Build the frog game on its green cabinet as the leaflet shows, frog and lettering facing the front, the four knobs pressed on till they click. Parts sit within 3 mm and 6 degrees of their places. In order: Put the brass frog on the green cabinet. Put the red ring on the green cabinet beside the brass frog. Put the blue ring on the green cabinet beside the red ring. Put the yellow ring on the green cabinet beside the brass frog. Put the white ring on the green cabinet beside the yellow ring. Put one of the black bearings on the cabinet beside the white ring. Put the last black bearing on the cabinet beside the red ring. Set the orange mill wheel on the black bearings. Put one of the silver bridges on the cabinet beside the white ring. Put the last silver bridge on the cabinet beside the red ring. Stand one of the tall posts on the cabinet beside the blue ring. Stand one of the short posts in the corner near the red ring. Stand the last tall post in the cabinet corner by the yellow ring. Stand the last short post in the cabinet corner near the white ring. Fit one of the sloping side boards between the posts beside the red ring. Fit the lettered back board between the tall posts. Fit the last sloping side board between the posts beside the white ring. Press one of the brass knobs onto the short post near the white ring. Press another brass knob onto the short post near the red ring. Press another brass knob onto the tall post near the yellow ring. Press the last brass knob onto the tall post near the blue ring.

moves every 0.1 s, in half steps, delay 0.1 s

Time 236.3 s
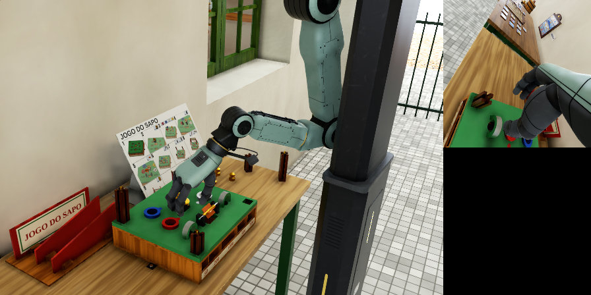C525 R484656499486598516419498441062t520516648i530596650m508596649r486549580e587622550

R454458589498550499500
R461458600498546501500
R470460608499544498500
R481464611499542498500
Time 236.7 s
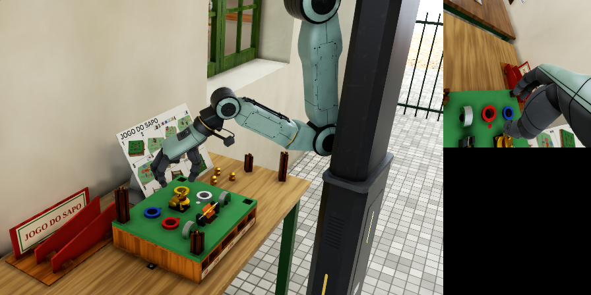C525 R474646518494598517403498476062t520516648i530596650m508596649r486549580e582624542

R490470613500538500500
R498478615500536500500
R504486613498534501500
R512494613500532500500
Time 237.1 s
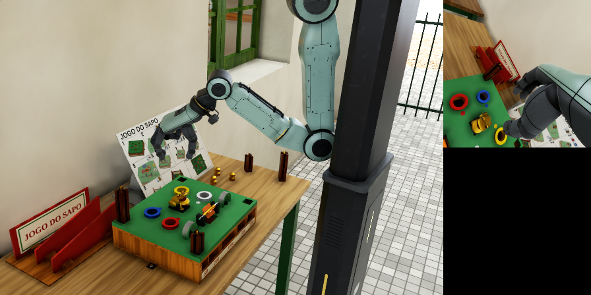C525 R471639542500599515400499505062t520516648i530596650m508596649r486549580e577625535

R518500611500530500500
R520504611500528500500
R522508610500528500500
R528510610500528500500
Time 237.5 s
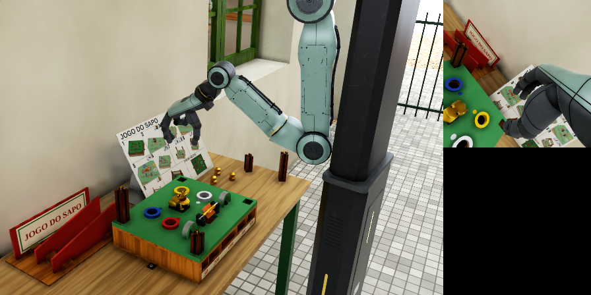C525 R475638567502599513404499528062t520516648i530596650m508596649r486549580e574626531

R537516612500530500500
R550520606500530500500
R566522596500530500500
R580524586500530500500
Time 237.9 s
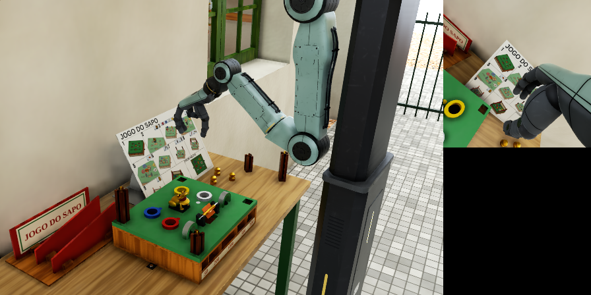C525 R483640590504599510413499549062t520516648i530596650m508596649r486549580e569626529

R586526578500530500500
R589526575500530500500
R594530571498532501500
R600532568498534501500
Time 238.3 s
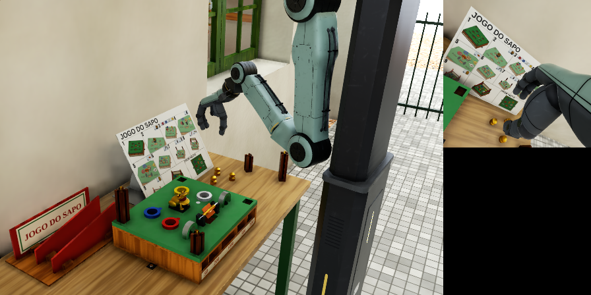C525 R502645608505600506426499567062t520516648i530596650m508596649r486549580e568626523

R604532561500534500500
R608534551500536500500
R610536538500536500500
R612540531500536500500
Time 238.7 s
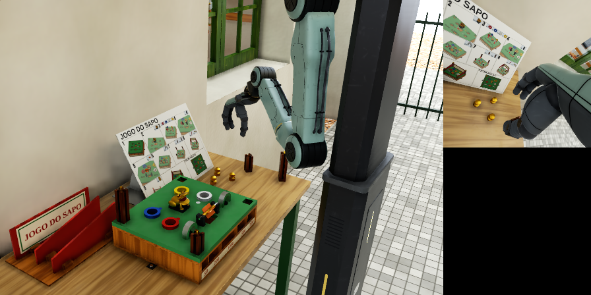C525 R524651621504600503446500584062t520516648i530596650m508596649r486549580e565625519

R614542529499538502500
R613544527499538502500
R613542527500538500500
R609540526500536500500
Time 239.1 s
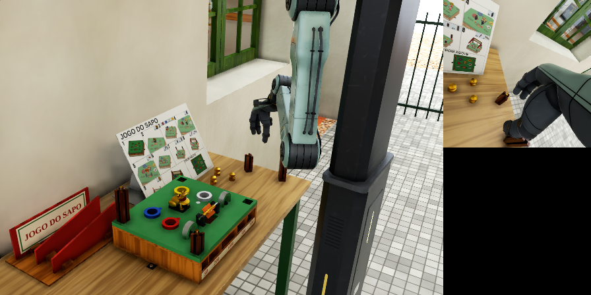C525 R549659627501600500472500596062t520516648i530596650m508596649r486549580e560625516

R591538521500532500500
R569532516500524500500
R547526512500516500500
R529520507499510498500
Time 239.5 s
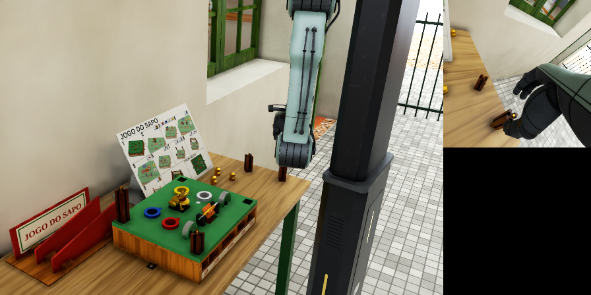C525 R568667632499600500495500600062t520516648i530596650m508596649r486549580e556625520

R513510503
hold
hold
hold
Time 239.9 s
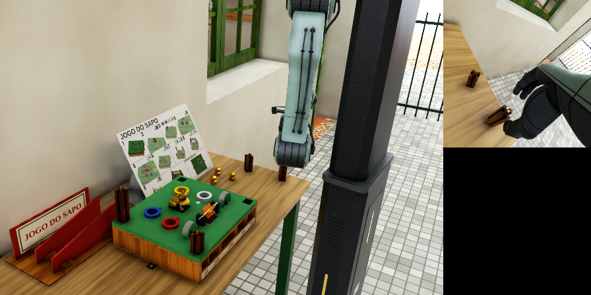C525 R572669633500600500499500600062t520516648i530596650m508596649r486549580e556625521

R500516500t500504500i500498500m500498500
R500532500t500508500i500494500m500495500
R500546500502502499500t500511500i500491500m500491500
R499552498t500511500i500489500m500490500
